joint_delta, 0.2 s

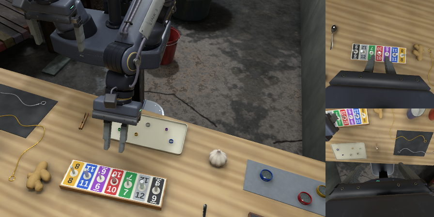R joints -35 34 5 76 -18 84 43, 445 18 306, 0 0 -100, 0 -100 0, 110. L joints -3 38 -2 90 -41 27 29, 624 215 147, 49 0 -87, 0 -100 0, 28. Torso joints 515. Camera 1002 390 721, -68 -10 -73, -20 98 5

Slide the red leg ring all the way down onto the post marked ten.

done
